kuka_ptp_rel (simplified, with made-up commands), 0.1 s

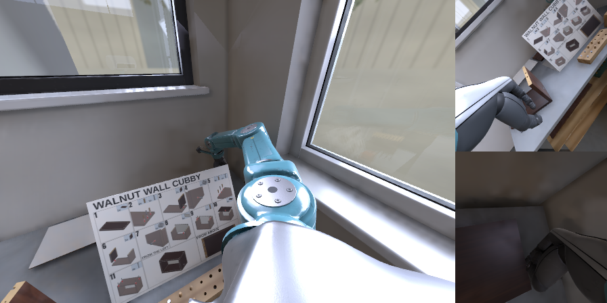R joints 86 83 -106 53 94 -73 72, 311 -703 835, -4 48 -88, -26 -85 -45, 0, tips 21 44 80, 17 51 125, 6 44 74. L joints 60 39 -38 121 71 -88 5, 449 122 996, -1 0 -100, -54 84 1, 7, tips 15 -31 124, 16 -63 126, 7 -44 75. Torso joints 280. Base. Head -75 29. Camera 102 -88 1361, 22 -85 -49, -97 -26 0

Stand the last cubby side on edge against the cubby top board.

R: PTP_REL {A1 1.40, A2 0.02, A3 0.74, A4 1.46, A5 -2.49, A6 -2.44, A7 1.38}
L: GRIP(6.8)
